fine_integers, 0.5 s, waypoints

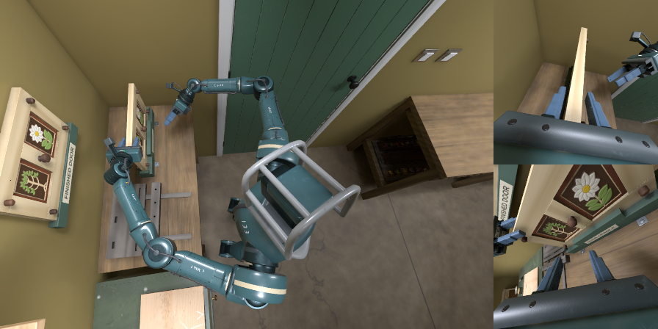R 546 -357 191, 49 67 -56, 25 -73 -64, 50. L 632 -192 259, 28 -81 -52, -95 -32 -1, 38. Base. Camera 200 132 1132, -6 -36 -93, -97 -19 13
54606,-35715,19070,-22667,-508,-7352,5012,63246,-19175,25880,18947,-13694,10671,3769,0,0,0

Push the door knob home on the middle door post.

54608,-35707,19072,-22669,-508,-7352,5013,62487,-16700,27301,19018,-13623,10709,5969,11,11,6
